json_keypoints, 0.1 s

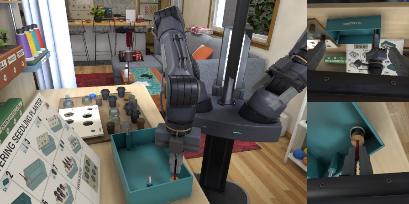R 577 -113 957, 1 0 -100, -11 99 0, 5. L 386 88 1123, 28 -62 -73, 91 40 0, 110. Base. Camera 1045 -21 1364, -86 -29 -41, -33 94 2
{"right": {"points": [575.9, -112.7, 1077.0, 578.2, -125.1, 957.1, 575.5, -100.6, 957.0]}, "left": {"points": [353.2, 162.1, 1211.2, 445.7, 114.0, 1123.2, 326.8, 61.4, 1123.0]}, "base": [0.0, 0.0, 0.000]}

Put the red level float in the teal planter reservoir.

{"right": {"points": [573.7, -114.1, 1075.3, 575.2, -124.1, 955.3, 572.9, -104.2, 955.3]}, "left": {"points": [353.1, 162.2, 1211.4, 445.5, 114.1, 1123.3, 326.6, 61.6, 1123.1]}, "base": [0.0, 0.1, 0.000]}
